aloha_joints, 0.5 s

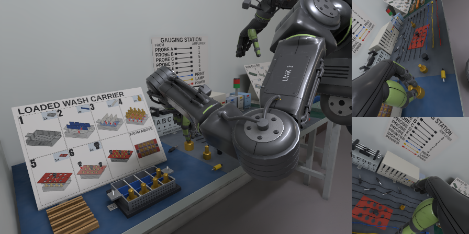R joints 111 11 -86 106 -105 95 -86, 424 51 363, 0 0 -100, 100 0 0, 96, tips 15 -12 123, 21 106 124, 4 106 125, -13 107 122, -28 104 102. L joints -39 43 50 119 93 -82 -53, 261 413 135, 5 -6 -100, -68 73 -8, 4, tips 16 -38 123, 24 -55 125, 6 -60 125, -10 -43 56, -22 -42 51. Torso joints 471. Base. Camera -326 694 394, 89 -36 -29, -40 -92 -6
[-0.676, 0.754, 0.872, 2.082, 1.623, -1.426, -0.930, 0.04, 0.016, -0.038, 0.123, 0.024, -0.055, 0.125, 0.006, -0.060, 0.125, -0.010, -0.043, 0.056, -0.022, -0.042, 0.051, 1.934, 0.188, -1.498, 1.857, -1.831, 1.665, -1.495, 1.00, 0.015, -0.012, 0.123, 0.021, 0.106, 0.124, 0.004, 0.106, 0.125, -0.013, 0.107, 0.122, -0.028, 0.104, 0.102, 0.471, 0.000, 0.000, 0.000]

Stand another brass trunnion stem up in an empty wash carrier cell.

[-0.679, 0.772, 1.040, 1.767, 1.637, -1.480, -1.050, 0.00, 0.016, -0.052, 0.118, 0.023, -0.051, 0.123, 0.006, -0.051, 0.121, -0.010, -0.043, 0.056, -0.022, -0.042, 0.051, 1.934, 0.189, -1.498, 1.858, -1.831, 1.665, -1.495, 1.00, 0.015, -0.012, 0.123, 0.021, 0.106, 0.124, 0.004, 0.106, 0.125, -0.013, 0.107, 0.122, -0.028, 0.104, 0.102, 0.471, 0.000, 0.000, 0.000]
